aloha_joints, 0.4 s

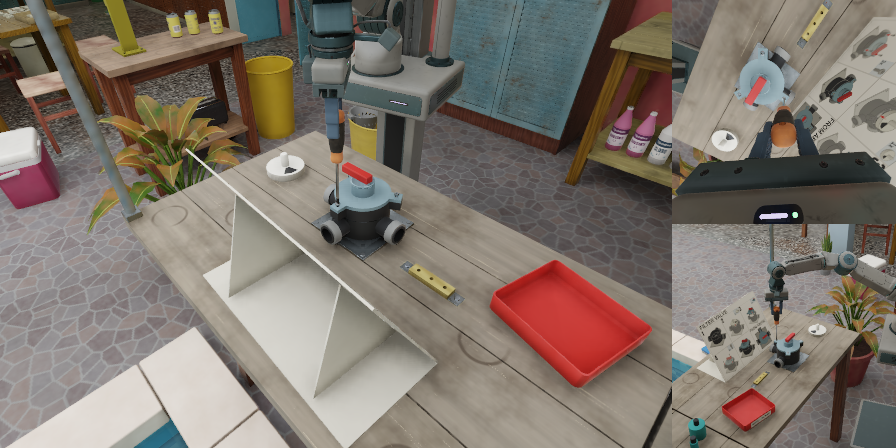R joints -1 60 59 50 -48 89 -74, 677 252 264, 1 0 -100, 90 44 0, 30. Torso joints 593. Camera 1201 613 581, -63 -44 -65, -55 83 -3
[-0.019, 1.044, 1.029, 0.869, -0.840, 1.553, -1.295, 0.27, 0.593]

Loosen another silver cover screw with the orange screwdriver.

[0.010, 1.100, 1.168, 0.867, -0.959, 1.594, -2.267, 0.18, 0.593]
